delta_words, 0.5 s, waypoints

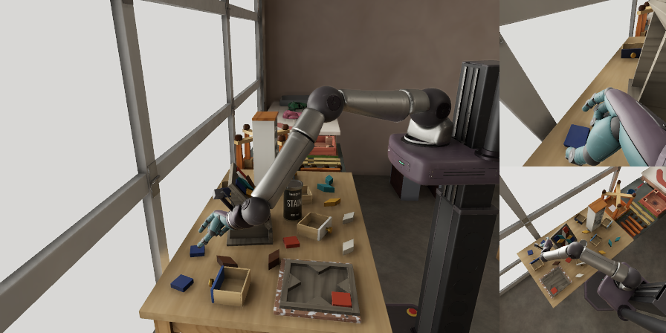R -169 572 928, -72 70 -6, -9 0 100, 46, tips 15 5 124, 15 88 126, 6 43 74, -10 40 66, -22 39 59. Base. Camera 628, -1 35 94, 100 4 0

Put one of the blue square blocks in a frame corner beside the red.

R left 12 down 39 close 12t500510500i500492500m500500500r500500500l500500500
